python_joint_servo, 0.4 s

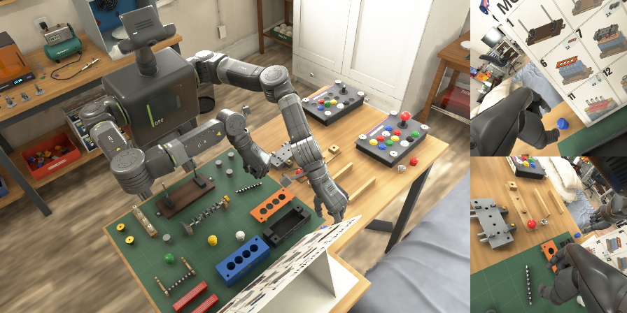R joints 103 9 -87 92 75 -80 55, 474 84 896, -21 -12 -97, 84 48 -24, 19, tips 14 23 124, 15 71 126, 6 43 74, -10 41 66, -22 39 60. L joints 105 14 -105 48 80 -54 41, 746 123 873, 1 0 -100, -100 0 -1, 22, tips 15 -21 124, 15 -72 126, 6 -43 74, -10 -40 66, -22 -39 60. Torso joints 194. Base. Camera 1076 -389 1735, -59 40 -70, 64 77 -10
right.servo_j([1.793, 0.153, -1.515, 1.611, 1.315, -1.401, 0.960])
right.gripper.move(0.019)
right.move_thumb(0.014, 0.023, 0.124)
right.move_index(0.015, 0.071, 0.126)
right.move_middle(0.006, 0.043, 0.074)
right.move_ring(-0.010, 0.041, 0.066)
right.move_little(-0.022, 0.039, 0.060)
left.servo_j([1.830, 0.248, -1.836, 0.844, 1.396, -0.934, 0.723])
left.gripper.move(0.022)
left.move_thumb(0.015, -0.021, 0.124)
left.move_index(0.015, -0.072, 0.126)
left.move_middle(0.006, -0.043, 0.074)
left.move_ring(-0.010, -0.040, 0.066)
left.move_little(-0.022, -0.039, 0.060)
torso.move(0.194)
base.move(0.000, 0.000, 0.000)

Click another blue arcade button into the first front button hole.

right.move_thumb(0.015, 0.024, 0.124)
right.move_index(0.015, 0.070, 0.126)
right.move_ring(-0.010, 0.040, 0.065)
right.move_little(-0.021, 0.040, 0.059)
left.servo_j([1.814, 0.245, -1.838, 0.841, 1.384, -0.922, 0.732])
left.move_index(0.015, -0.072, 0.125)
left.move_middle(0.006, -0.044, 0.074)
left.move_little(-0.021, -0.039, 0.060)
